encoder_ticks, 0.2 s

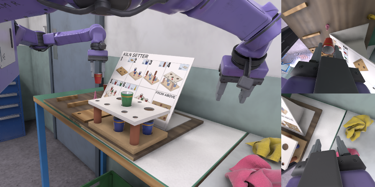R joints 106 43 64 59 -28 -69 -31, 697 -288 186, 34 45 -83, 80 -60 0, 52. L joints 63 72 123 115 58 114 -94, 445 285 155, -2 -20 -98, 99 -12 0, 39. Torso joints 747. Base. Camera 246 -637 307, 42 87 -25, 91 -42 6
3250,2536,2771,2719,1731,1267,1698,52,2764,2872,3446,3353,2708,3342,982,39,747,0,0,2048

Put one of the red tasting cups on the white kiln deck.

3248,2536,2771,2718,1731,1268,1696,52,2810,2749,3444,3344,2650,3414,1052,29,749,0,0,2048
